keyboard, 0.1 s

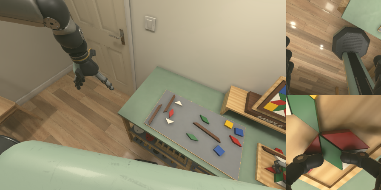R 681 706 -2, 1 100 -3, 21 -3 -98, 23, tips 0 -23 129, 23 82 143, 0 18 131, -23 82 143. L -219 410 345, 0 100 0, 99 0 -17, 126, tips 0 76 145, 23 -74 147, 0 -74 147, -23 -74 147. Base. Camera 731, 0 82 58, 100 0 0

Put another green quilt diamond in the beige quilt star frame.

R> z6 thumb 0 -3 0 index 0 5 -3 middle 0 3 0 ring 0 5 -3
